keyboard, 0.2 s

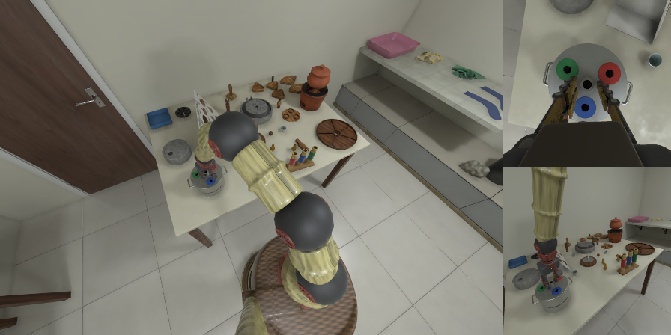R -261 887 527, -21 94 25, 76 0 65, 42. Camera 1825, 0 85 53, 100 0 0

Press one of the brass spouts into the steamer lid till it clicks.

> d2 r18 w1 z4
